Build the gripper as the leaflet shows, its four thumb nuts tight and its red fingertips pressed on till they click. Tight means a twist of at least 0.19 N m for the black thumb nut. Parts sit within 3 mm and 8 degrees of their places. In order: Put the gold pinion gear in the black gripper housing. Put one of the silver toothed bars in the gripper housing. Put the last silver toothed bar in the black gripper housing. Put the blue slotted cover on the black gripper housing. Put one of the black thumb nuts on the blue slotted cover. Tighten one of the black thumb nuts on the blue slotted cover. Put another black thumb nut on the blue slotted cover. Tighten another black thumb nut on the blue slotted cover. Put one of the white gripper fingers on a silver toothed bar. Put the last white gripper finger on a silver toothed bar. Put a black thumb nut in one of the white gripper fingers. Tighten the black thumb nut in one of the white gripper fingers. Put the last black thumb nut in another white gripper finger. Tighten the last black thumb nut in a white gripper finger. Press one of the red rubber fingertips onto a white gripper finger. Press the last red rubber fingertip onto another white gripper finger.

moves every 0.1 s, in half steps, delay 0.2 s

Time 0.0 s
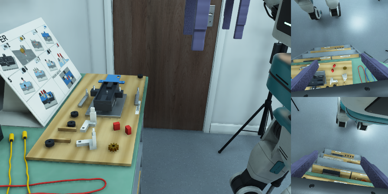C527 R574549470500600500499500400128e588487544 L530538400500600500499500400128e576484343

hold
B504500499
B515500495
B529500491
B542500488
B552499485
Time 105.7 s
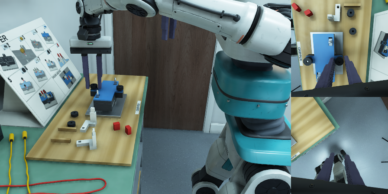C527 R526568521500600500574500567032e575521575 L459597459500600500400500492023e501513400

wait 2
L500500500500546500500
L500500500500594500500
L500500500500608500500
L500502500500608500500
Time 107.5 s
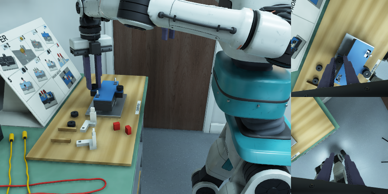C527 R526568521500600500574500567032e575521575 L459597459500600500590500543023e499520397

L500502500500610500500
L500502500500610500500
L500502500500610500500
L500502500500610500500
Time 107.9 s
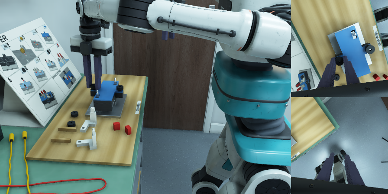C527 R526568521500600500574500567032e575521575 L459597459500600500592500460023e499522396

L500502500500608500500
L500502500500608500500e500498500
L500502500500610500500
L500502500500610500500
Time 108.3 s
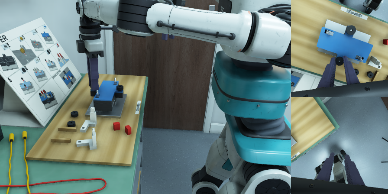C527 R526568521500600500574500567032e575521575 L459597459500600500532500405023e498524396

L500502500500610500500
L500502500498602501510
L500502500498562501508
L500502500500522500500
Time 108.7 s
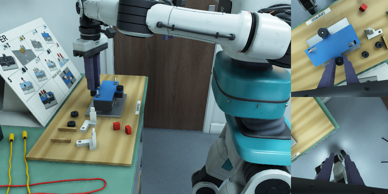C527 R526568521500600500574500567032e575521575 L459597459500600500450500413023e498524395

L500500500
L500498500500492500500
L500498500500450500500
L500500500500410500500
